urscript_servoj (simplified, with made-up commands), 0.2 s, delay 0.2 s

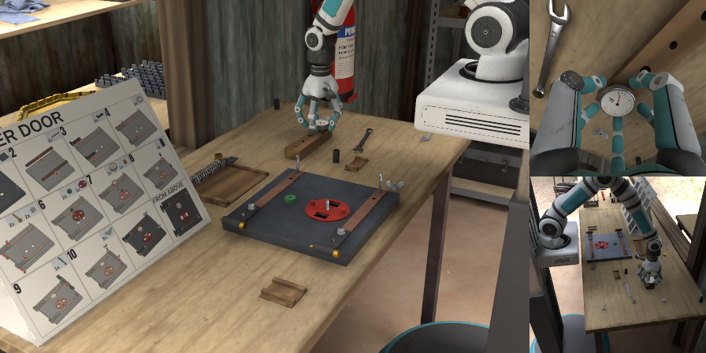R joints 12 41 109 0 29 0, 545 -103 50, 0 0 -100, 98 -20 0, 66, tips 0 -41 147, 39 -12 147, 24 33 146, -24 33 147, -39 -12 147. Torso joints 788. Base. Camera -212 1397 704, 48 -76 -44, -85 -52 -3
servoj([0.2105, 0.7181, 1.9106, 0.0009, 0.5108, -0.0053])
rq_move(149)
set_thumb([0.000, -0.041, 0.147])
set_index([0.039, -0.012, 0.147])
set_middle([0.024, 0.033, 0.146])
set_ring([-0.024, 0.033, 0.147])
set_little([-0.039, -0.012, 0.147])
set_torso([0.788])
set_base([0.000, 0.000, 0.0000])

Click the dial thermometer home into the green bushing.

rq_move(168)
set_thumb([0.000, -0.033, 0.147])
set_index([0.034, -0.011, 0.147])
set_middle([0.021, 0.029, 0.147])
set_ring([-0.020, 0.027, 0.147])
set_little([-0.033, -0.010, 0.147])
